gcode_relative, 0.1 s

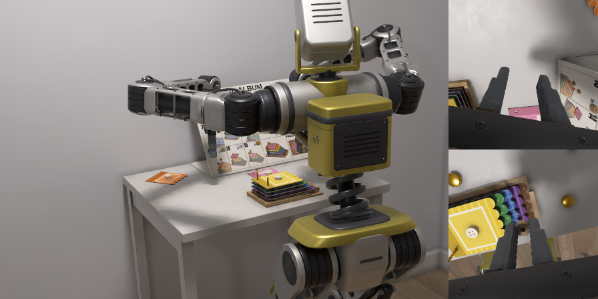R 313 -60 130, 0 0 -100, 9 -100 0, 17. L 455 184 115, -1 0 -100, 98 -21 -1, 36. Base. Camera -1269 672 653, 92 -28 -29, -31 -95 -5

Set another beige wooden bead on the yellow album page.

T1 G91 G1 X-10.3 Y22.4 Z-0.7 A0.0 B-0.2 C0.9 S8.9
T2 G91 G1 X17.2 Y15.0 Z-1.8 A0.1 B-0.4 C7.6 S36.2
